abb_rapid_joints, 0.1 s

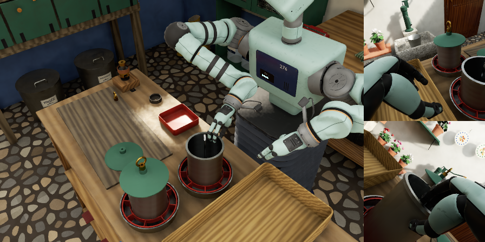R joints 116 32 -96 128 73 -111 159, 439 43 158, 41 9 -91, 90 12 42, 25, tips 12 21 104, 18 58 105, 4 58 105. L joints 56 109 -34 129 118 -45 68, 441 240 257, -1 -58 -82, -100 1 0, 23, tips 12 -14 105, 13 -64 105, 5 -36 62. Torso joints 218. Base. Camera 976 597 936, -43 -60 -67, -78 62 -5
T_ROB_R: MoveAbsJ [115.6,31.8,-96.1,127.9,73.3,-111.0,159.4], vmax, fine, tool0;
T_ROB_R: g_MoveTo 24.5;
T_ROB_R: Set_thumb [12.4,20.9,104.2];
T_ROB_R: Set_index [18.0,57.9,105.2];
T_ROB_R: Set_middle [3.6,58.1,104.9];
T_ROB_L: MoveAbsJ [55.7,108.6,-34.3,128.5,118.5,-45.5,67.7], vmax, fine, tool0;
T_ROB_L: g_MoveTo 23.4;
T_ROB_L: Set_thumb [12.5,-14.3,104.5];
T_ROB_L: Set_index [12.6,-64.2,105.4];
T_ROB_L: Set_middle [5.4,-36.4,62.4];
Set_torso [218.1];
Set_base [0.0,0.0,0.0];

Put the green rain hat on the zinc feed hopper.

T_ROB_R: MoveAbsJ [120.3,34.2,-92.0,127.4,81.1,-110.6,156.6], vmax, fine, tool0;
T_ROB_R: g_MoveTo 35.9;
T_ROB_R: Set_thumb [12.4,15.0,104.2];
T_ROB_R: Set_index [18.0,63.4,105.2];
T_ROB_R: Set_middle [3.7,63.9,104.9];
T_ROB_L: MoveAbsJ [55.6,108.7,-34.3,128.6,118.5,-45.4,67.6], vmax, fine, tool0;
T_ROB_L: g_MoveTo 23.2;
T_ROB_L: Set_thumb [12.3,-14.3,104.8];
T_ROB_L: Set_index [12.6,-64.4,105.4];
T_ROB_L: Set_middle [5.4,-36.5,62.6];
Set_base [0.2,0.1,0.0];
